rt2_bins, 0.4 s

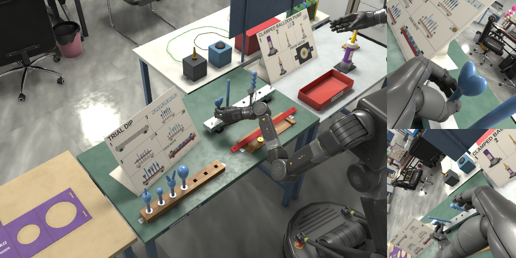R 431 -110 496, 5 98 -19, 92 -12 -38, 96, tips 15 -12 123, 21 106 124, 4 106 125, -13 107 122, -28 104 102. L 602 382 105, 89 8 -44, 8 -100 -2, 8, tips 15 -35 124, 23 -57 125, 6 -58 126, -10 -43 56, -22 -42 51. Base. Camera -556 1127 1376, 62 -32 -71, -48 -87 -3

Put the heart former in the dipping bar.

0 128 128 128 128 128 128 0 128 128 128 128 128 128 128 128 128 128 128 128 128 128 128 128 128 121 128 128 128 255 128 128 128 128 128 128 128 128 128 128 128 128 128 128 128 128 128 128
